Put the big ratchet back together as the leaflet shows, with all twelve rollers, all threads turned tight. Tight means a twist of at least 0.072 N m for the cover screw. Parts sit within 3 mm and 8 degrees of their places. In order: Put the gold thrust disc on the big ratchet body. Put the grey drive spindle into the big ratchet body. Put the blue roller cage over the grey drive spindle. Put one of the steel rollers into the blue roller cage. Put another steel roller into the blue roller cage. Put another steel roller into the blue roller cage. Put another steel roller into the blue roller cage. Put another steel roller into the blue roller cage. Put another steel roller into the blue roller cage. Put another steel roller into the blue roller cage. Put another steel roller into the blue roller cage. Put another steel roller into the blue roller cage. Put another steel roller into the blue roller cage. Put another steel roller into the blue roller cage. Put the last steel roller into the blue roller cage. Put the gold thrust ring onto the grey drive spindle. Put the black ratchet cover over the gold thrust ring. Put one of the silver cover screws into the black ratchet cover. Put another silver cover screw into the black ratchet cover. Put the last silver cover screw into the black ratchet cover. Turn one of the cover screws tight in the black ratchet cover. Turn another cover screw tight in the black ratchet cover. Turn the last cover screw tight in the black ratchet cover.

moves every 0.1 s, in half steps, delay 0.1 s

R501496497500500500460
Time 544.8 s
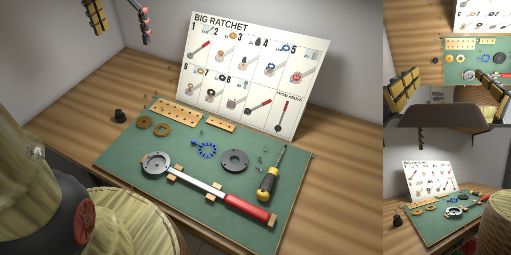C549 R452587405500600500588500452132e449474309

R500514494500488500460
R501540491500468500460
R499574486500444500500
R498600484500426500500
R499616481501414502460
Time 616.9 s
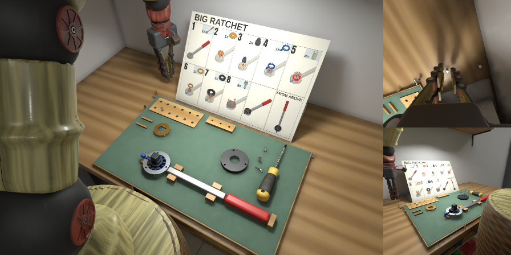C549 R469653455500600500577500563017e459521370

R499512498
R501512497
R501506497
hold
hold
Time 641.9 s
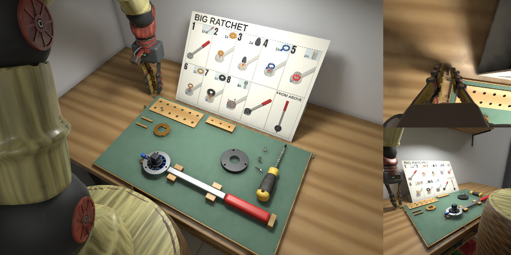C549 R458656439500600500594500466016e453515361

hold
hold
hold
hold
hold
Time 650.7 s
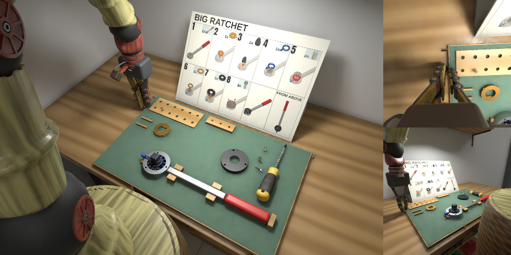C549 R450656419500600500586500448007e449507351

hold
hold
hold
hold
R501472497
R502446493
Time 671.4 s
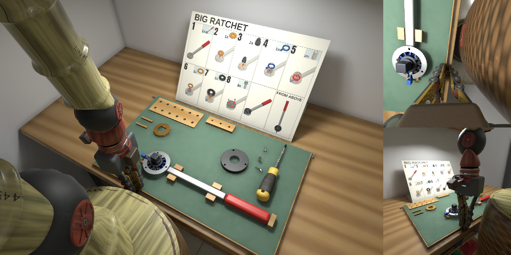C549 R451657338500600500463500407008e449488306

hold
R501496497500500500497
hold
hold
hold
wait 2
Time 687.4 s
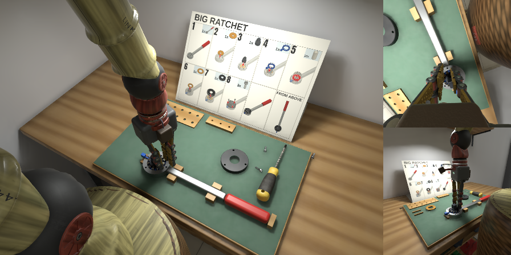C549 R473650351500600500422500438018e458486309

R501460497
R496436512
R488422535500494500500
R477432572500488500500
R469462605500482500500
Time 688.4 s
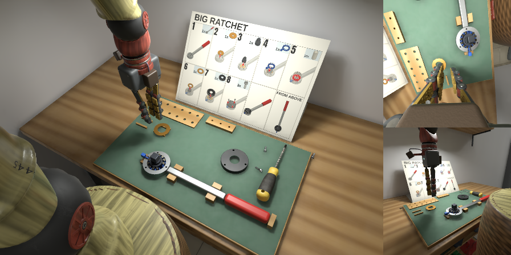C549 R462635384501600499434500425018e453485319

R457498631503478501500
R459506630503478501500
R465514630503478501500
R479540616503482503500
R500572592503490503500
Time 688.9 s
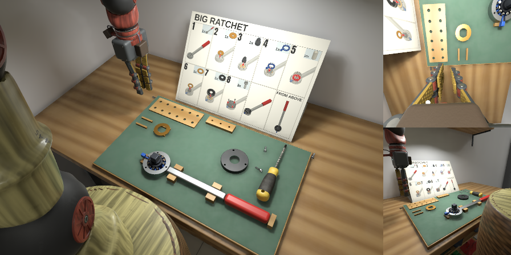C549 R452636417501600499449500414018e449495341

R514590561503496501500
R516580535
R510552513
R504524500
R501504497
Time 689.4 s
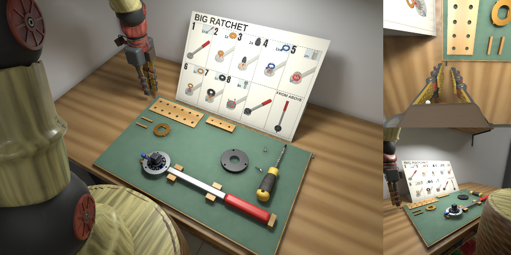C549 R453653432500600499454499411018e450510358

hold
hold
hold
R503500501500506500500
R503504503500510500500
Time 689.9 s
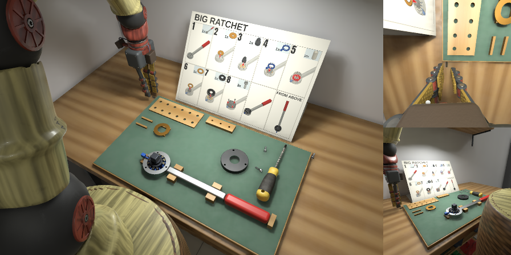C549 R453654432500600500454500411018e450510358

R503508501501508502500
R502512499
R503512497
R500514496
R500512496
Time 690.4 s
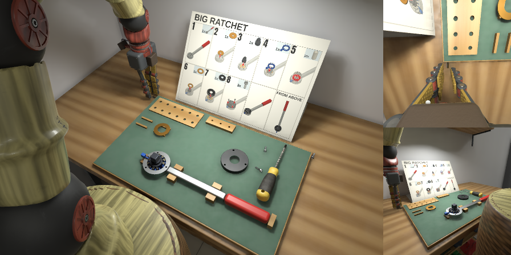C549 R454657433499600500450500414018e451512360

R500512496
R502506499
R501502497
hold
R501502497500500500491
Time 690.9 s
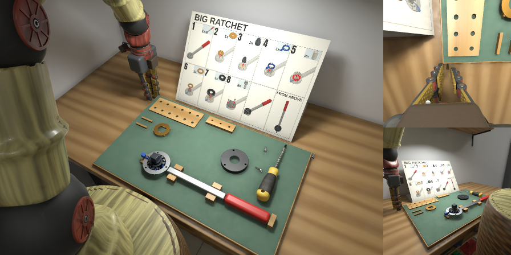C549 R454660433500600500450500414017e451514361

R501502497500500500491
R501502497500500500491
hold
hold
R500502496500500500494
R500500494
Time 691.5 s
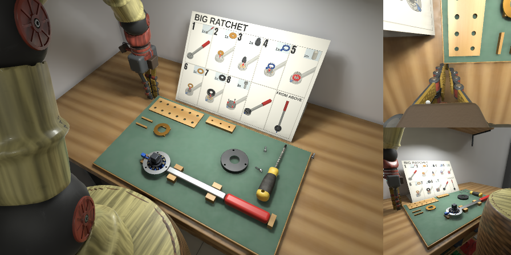C549 R454660433500600500450500414008e451514361

hold
R500500494498500501497
R500500496
hold
hold
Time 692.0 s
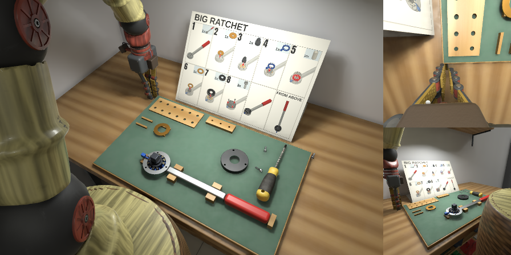C549 R454660433500600500450500414007e451514361

hold
hold
R500472494
R497444488
R489420461
R486422426501498502500
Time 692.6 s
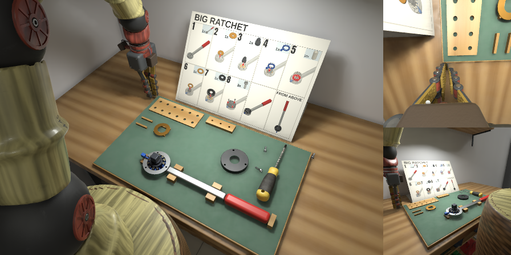C549 R453655433500600500450500414006e451511359

R502444398504478509500
R528470386507456519500
R550492377508446525500
R559498378507444527500
R558498376502444527500
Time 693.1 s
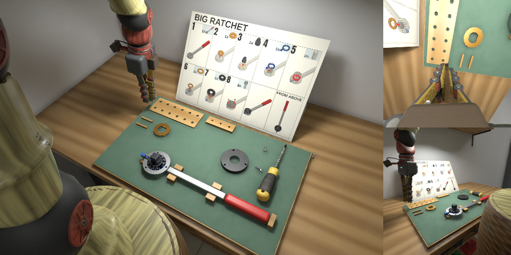C549 R457644409489599504471501404006e455496339

R558496376500446526500
R558496376498446527500
R558498376495446526500
R559498373493444524500
R559498373490444523500
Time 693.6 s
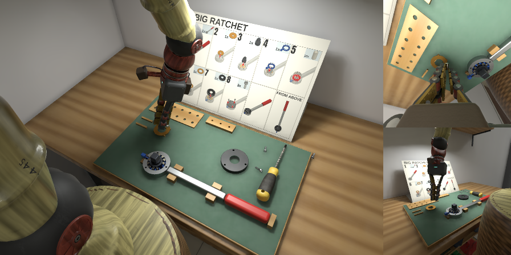C549 R471644379467594495518501402006e469494327

R559496373488444524500
R561498372485444523500
R561496372484444519500
R561498372481444518500
R559498378481446516500
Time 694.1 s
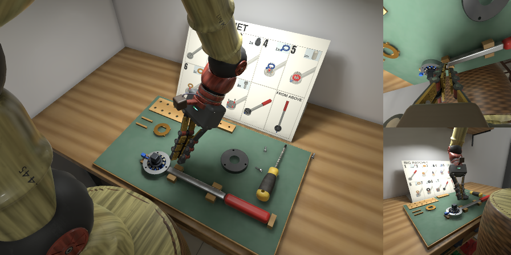C549 R486644348457585469560502420006e482497325

R556502387480450514500
R542516417484462509500
R527534448488476503500
R512544476493488498500
R504544490496494500500
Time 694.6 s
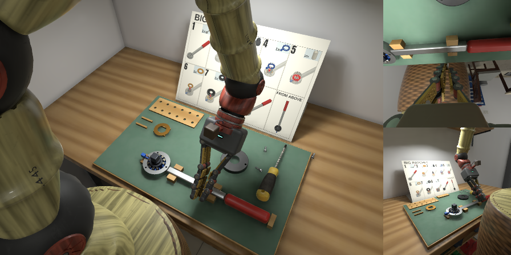C549 R498647324463575445584501445006e491503327

R501528497
hold
hold
R503502507503498497500
R507504517502498495500
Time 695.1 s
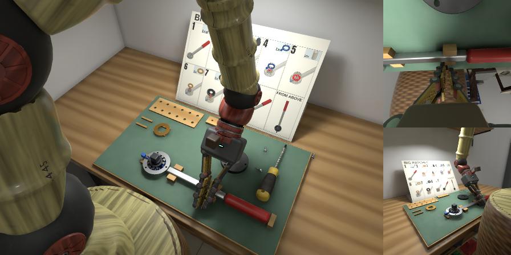C549 R498654323464574443585500447006e493508330

R507504519506500493500
R507502519513500490500
R507500519523500487500
R507496519529500482500
R507492519540500476500
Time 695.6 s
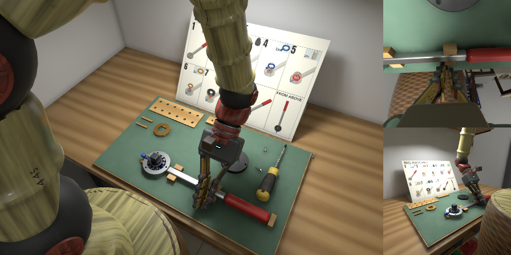C549 R498654323469579447586499448006e491505328

R509490518547500473500
R506490509550500469500
R505492507550500469500
R502492506550500469500
R500494506545500473500
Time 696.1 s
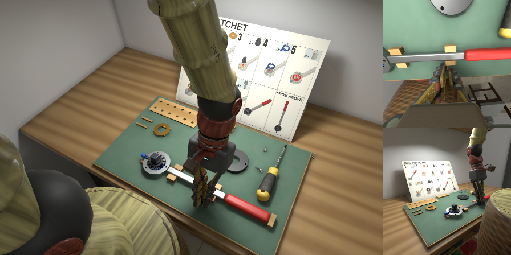C549 R499653324489597480585499448007e476492308

R502498506529500482500
R505502507
R506504509
hold
R507502508
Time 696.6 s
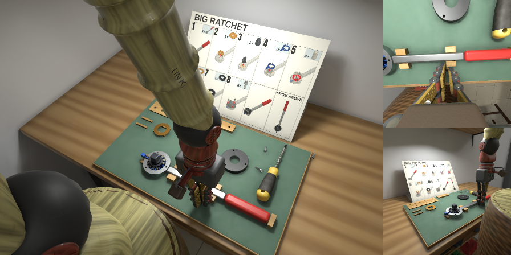C549 R498654324501600500585499448007e468488298

hold
R503496503
R499494498
R496494489
R491496482
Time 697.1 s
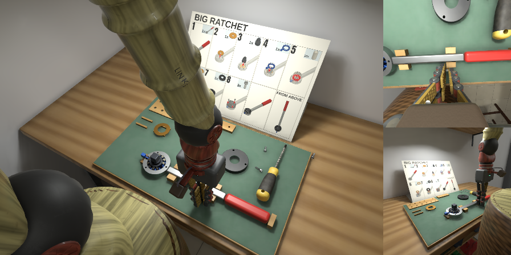C549 R499654325501600500585499448007e468489299

R488500481
R493502488
R498504494
R499506498
hold
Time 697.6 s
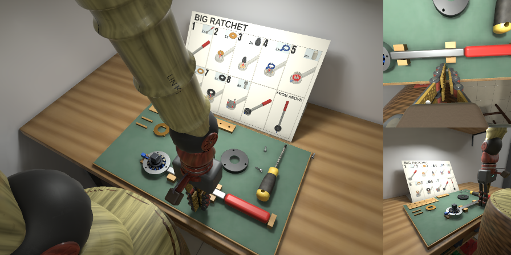C549 R497654322501600500585499448007e467488297

R499502498500500500510
hold
hold
hold
hold
hold
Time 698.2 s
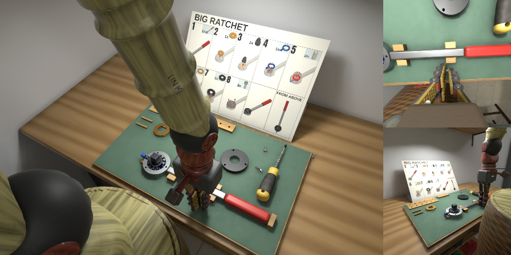C549 R497655322501600500585499448008e467488297

hold
hold
hold
hold
R502490499501500502500
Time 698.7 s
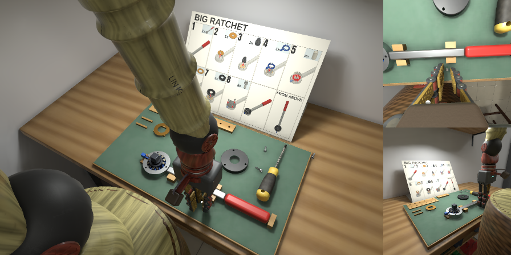C549 R497655322501600500585499448017e468489298

R503484501501500504483
hold
R499494498
hold
hold
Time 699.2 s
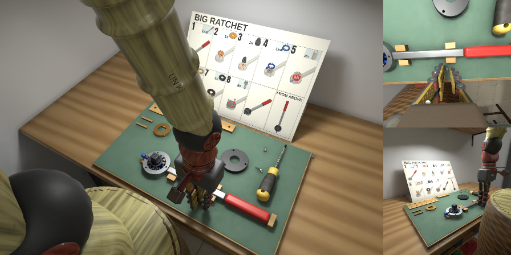C549 R497653322500600501585501448010e467488297

hold
hold
hold
hold
hold
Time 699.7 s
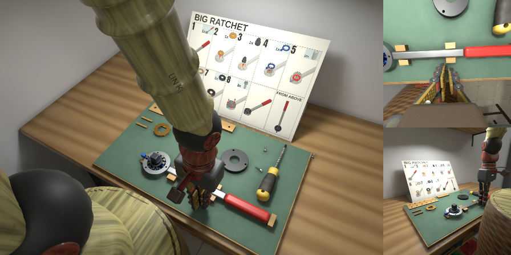C549 R497653322500600501585501448007e467488297

R493476505500494500500
R487456511500482500500
R475456525500452500500
R465472536498422501500
R458486545498406501500
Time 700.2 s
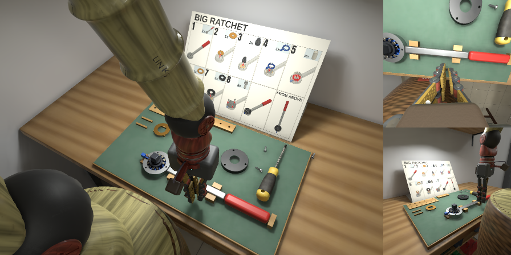C549 R494647326500600500595500467006e461484293

R457488549501402502500
R454490546501402504500
R452490547501400504500e485502506
R452490547501400504500
R453490549501402504500
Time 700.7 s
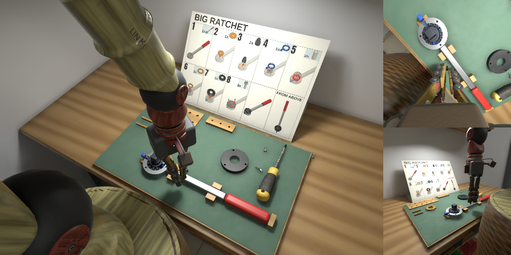C549 R483644338501600499587500549006e457484296

R456490547501402504500
R459496544503406501500
R468504532503428501500
R478512521501456502500
R489512511501480504500
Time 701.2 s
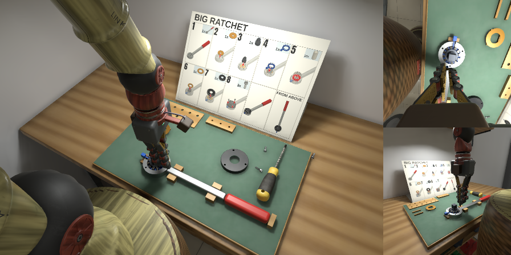C549 R472644349501600499532500595006e454484299

hold
hold
hold
hold
hold
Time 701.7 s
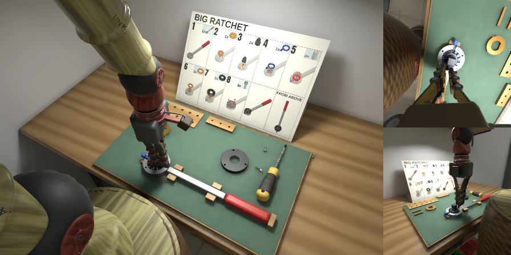C549 R472645350500600500527500596006e455485302

hold
R501500497
R503502497
R501504497
R501506497
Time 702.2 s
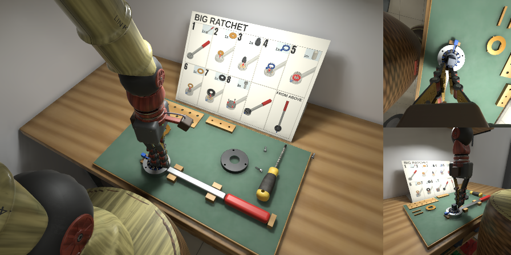C549 R472646350500600500527500596006e455485303

R498506501
R498506501
R498504501
R499506498
R501506497
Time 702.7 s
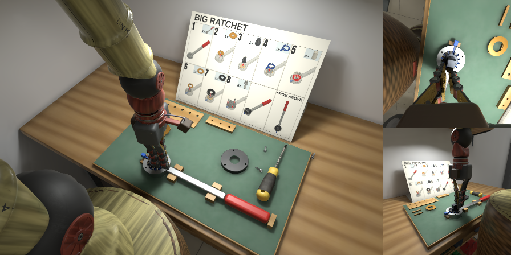C549 R471648350500600500527500596006e456486305

R501508497
hold
hold
hold
R501496497500500500511
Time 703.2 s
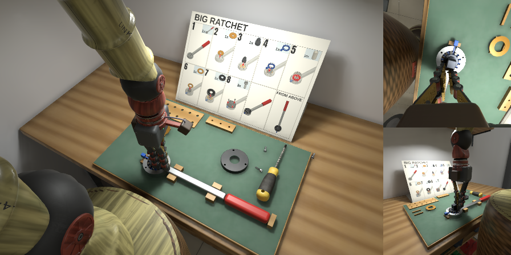C549 R471650350500600500527500596006e456487306

hold
R501498497
hold
hold
hold
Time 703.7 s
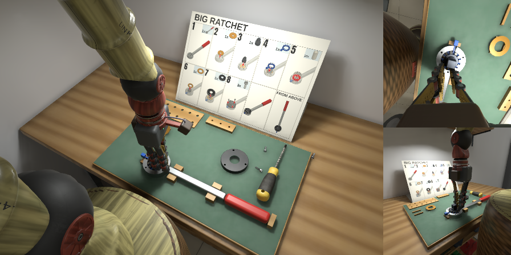C549 R471650350500600500527500596017e456487306

R501494497
R501478497
R500456500
R498434512500502500500
R497426531500506500540
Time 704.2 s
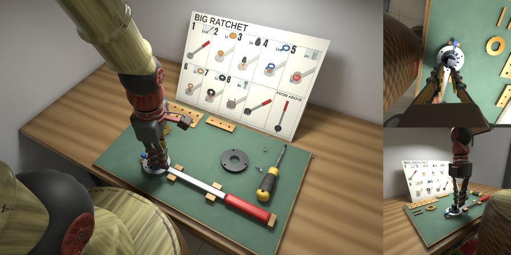C549 R471644351500600500527500596017e455485303

R494454567500514500540
R490494599500522500540
R487522615498526501540
R486526617500526500540
R488528606502524499536
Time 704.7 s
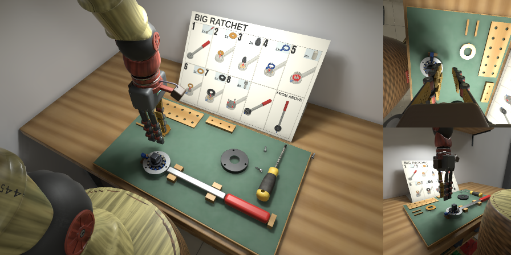C549 R469639371500600499541501591031e455485310

R488532589503522501500
R492538557503514501500
R496540527
R500528504
R500510500
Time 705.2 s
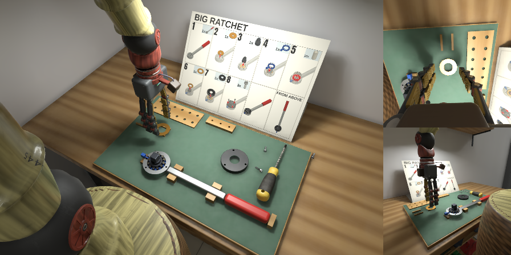C549 R467649388500600499552501585063e456493328

hold
hold
R502504499502500499500
R504512499
R503516497
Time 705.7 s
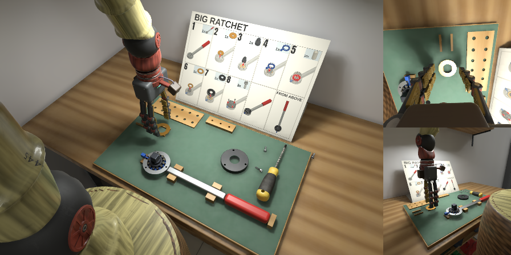C549 R467650388500600500552500585063e456494329

R501516497
R500514500503500501500
R501514497
hold
hold
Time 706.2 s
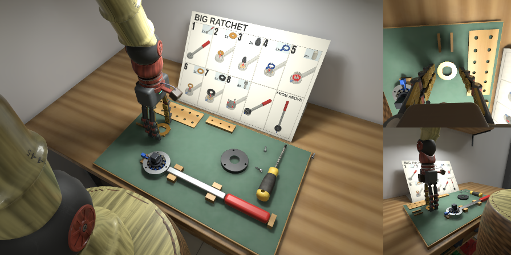C549 R467655388500600501552500585063e457497332

hold
R499498498500500500483
hold
hold
R501496497
hold
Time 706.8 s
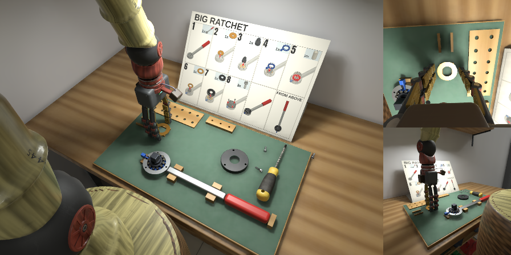C549 R467655388500600501552500585059e457497333

hold
hold
hold
R501496497500500500494
hold
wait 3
